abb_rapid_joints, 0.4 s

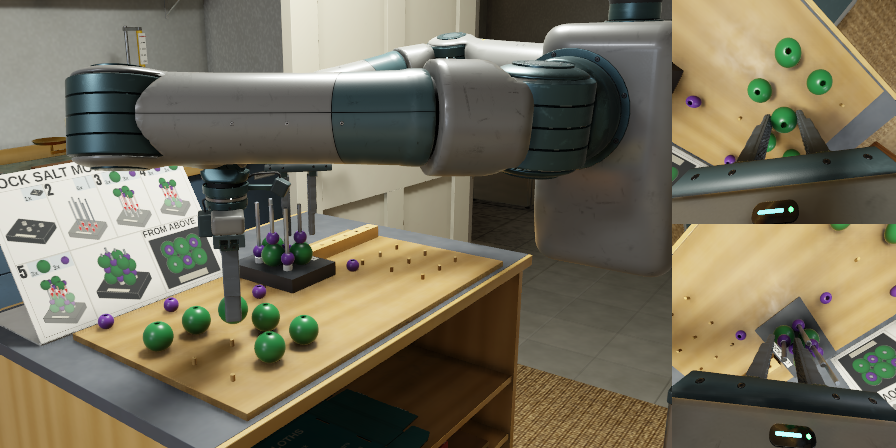R joints 95 16 -102 81 -84 80 -71, 669 -38 118, 0 0 -100, 71 70 0, 35. L joints 94 47 -107 112 -93 76 -66, 559 248 75, 1 0 -100, -74 67 0, 46. Torso joints 750. Base. Camera -219 942 502, 61 -75 -27, -78 -63 -2
T_ROB_R: MoveAbsJ [94.6,15.8,-101.8,80.9,-83.8,80.1,-70.7], vmax, fine, tool0;
T_ROB_R: g_MoveTo 34.7;
T_ROB_L: MoveAbsJ [94.2,46.7,-106.9,112.3,-93.2,75.9,-66.5], vmax, fine, tool0;
T_ROB_L: g_MoveTo 46.0;
Set_torso [750.4];
Set_base [0.0,0.0,0.0];

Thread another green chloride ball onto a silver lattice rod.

T_ROB_R: MoveAbsJ [100.5,19.2,-98.7,83.9,-79.5,85.7,-71.2], vmax, fine, tool0;
T_ROB_L: MoveAbsJ [98.2,36.4,-103.1,105.4,-85.9,80.5,-65.2], vmax, fine, tool0;
T_ROB_L: g_MoveTo 42.2;
